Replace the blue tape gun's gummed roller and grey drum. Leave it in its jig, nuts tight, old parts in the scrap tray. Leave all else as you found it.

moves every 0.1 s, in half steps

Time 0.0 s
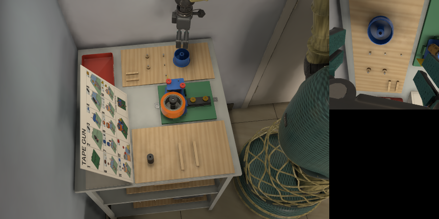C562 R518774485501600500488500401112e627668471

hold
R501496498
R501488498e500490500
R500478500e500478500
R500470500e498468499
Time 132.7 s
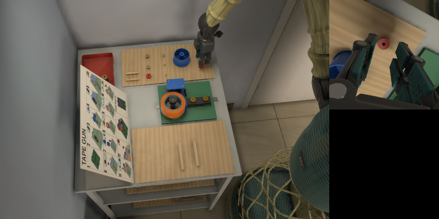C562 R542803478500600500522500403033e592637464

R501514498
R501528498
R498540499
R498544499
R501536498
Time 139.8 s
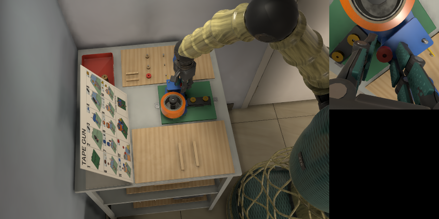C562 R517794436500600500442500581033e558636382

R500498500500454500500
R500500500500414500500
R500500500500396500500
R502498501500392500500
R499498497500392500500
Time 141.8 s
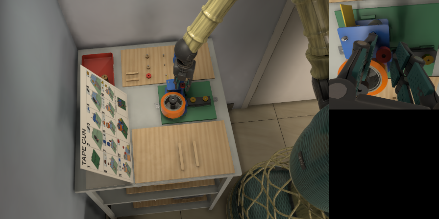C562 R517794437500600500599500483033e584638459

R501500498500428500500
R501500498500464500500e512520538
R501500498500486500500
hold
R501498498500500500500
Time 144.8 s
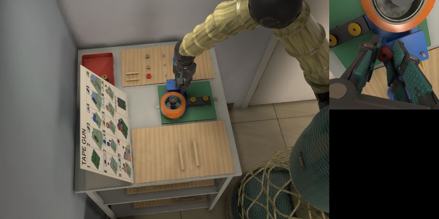C562 R517793437499600500417500556021e561633390

R503502499499572497500
R503502499499538497512
R502502501500514500500
R502502501
hold
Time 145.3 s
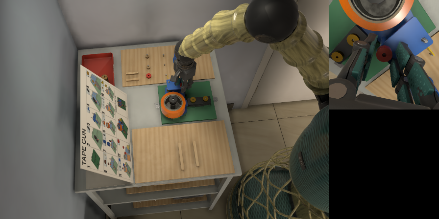C562 R517794437500600500443500582033e558637381

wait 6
R500500500
hold
hold
hold
R502500501500454500500
R502500501500410500500
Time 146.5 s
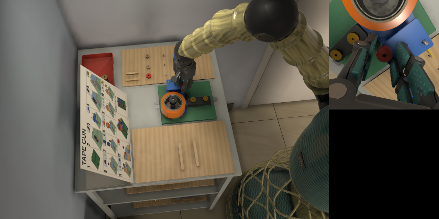C562 R517794437500600500432500573033e559636385

R502498501500394500500
R500498500500392500500
R497498497500392500500
R499500497500392500500
R500500500500394500500
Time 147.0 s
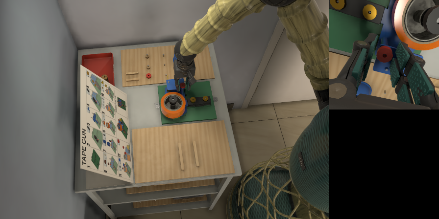C562 R517794437500600500402500480033e566630406

R502500501500392500500
R500498500502394501500
R499498497502394501500e524498572
R501500498500394500500
R502500501500394500500
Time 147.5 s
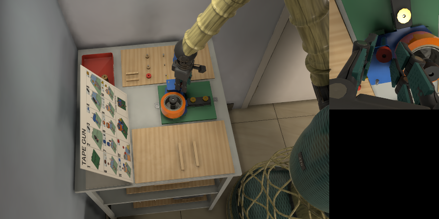C562 R517794437500600500467500406033e572629426

R500498500500394500500
R495500496500392500500
R498500499500394500500
R502500501500392500500
R504500501502394501500
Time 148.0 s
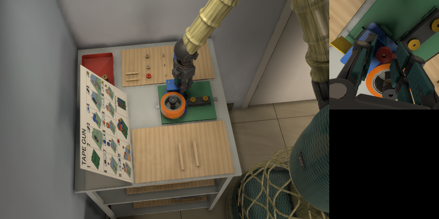C562 R517794437500600500564500423033e579633446

R501500498502394501500
R499498497500394500500
R500498500500400500500
R502500501500428500500
R501500498500462500500
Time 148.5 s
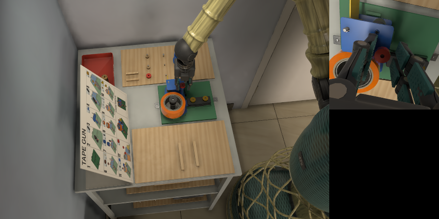C562 R517794437500600500600500502033e586641466

R499498497500486500500
hold
R501500498500500500500
R500500500500500500479e501504504
Re503504505
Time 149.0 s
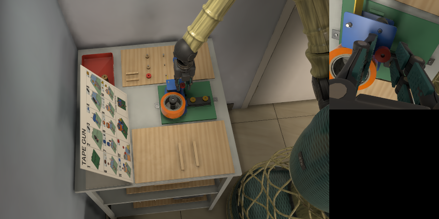C562 R517794437500600500600500509033e587642468

hold
R503500499
R501500498500508500500
R501500498500546500500
R501500498500586500500
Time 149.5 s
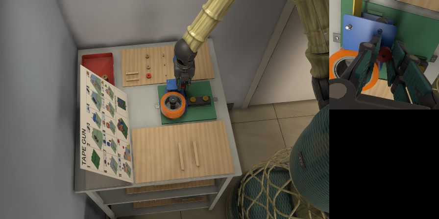C562 R517794437500600500600500495021e585641465

R501500498500604500500
R501500498500608500500
R500500500500608500500
R500500500501606498500e474478421
R500500500501606498500
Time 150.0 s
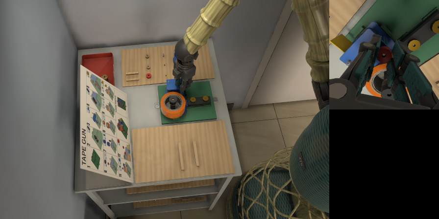C562 R517794437499600500557500418021e578632443

R500500500500608500500
R500500500500608500500
R500502500498606499500
R500502500498606499500
R502502501498608499500
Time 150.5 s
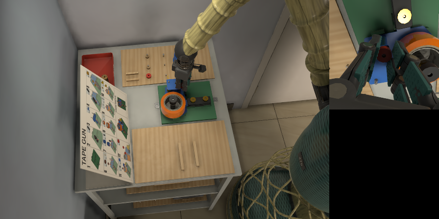C562 R517794436500600500450500413021e572629422

R502502501500608500500
R502502501501606498500
R502502501501606498500
R504502501500608500500
R504502501500608500500
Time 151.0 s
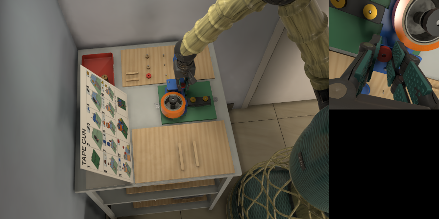C562 R517794437500600500400500498021e565630403

R502502501500606500500e474518428
R502502501501608498500
R502502501499602497500
R503502499500572500500
R502502501500538500512
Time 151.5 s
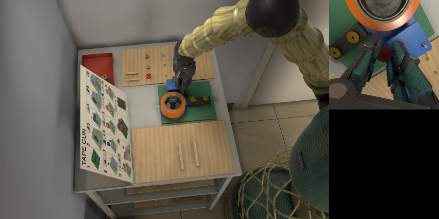C562 R517794437499600500437500578021e559636384

R502502501501514498500
hold
hold
R503500499500492500500
R502500501500454500500
